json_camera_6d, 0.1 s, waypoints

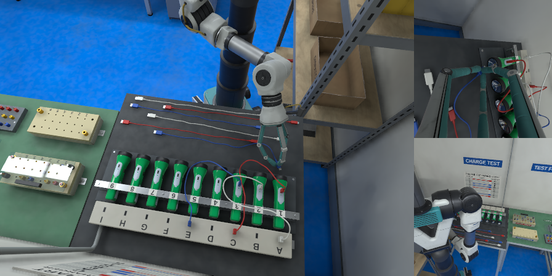R 239 83 791, 20 91 35, -74 38 -56, 5, tips 0 -12 199, 2 0 198, -10 6 199. Base. Camera 1594, 0 -42 -91
{"arm": {"position": [0.239, 0.083, 0.791], "rotation": [0.646, 0.147, -0.749, -0.737, 0.376, -0.561], "gripper": 0.005, "thumb": [0.000, -0.012, 0.199], "index": [0.002, 0.000, 0.198], "middle": [-0.010, 0.006, 0.199]}, "base": [0.000, 0.000, 0.000]}

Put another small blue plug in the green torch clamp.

{"arm": {"position": [0.220, 0.097, 0.790], "rotation": [0.481, 0.303, -0.823, -0.877, 0.146, -0.459], "gripper": 0.000, "thumb": [0.000, -0.007, 0.198], "index": [0.002, 0.000, 0.198], "middle": [-0.006, 0.001, 0.197]}, "base": [0.000, 0.000, 0.000]}
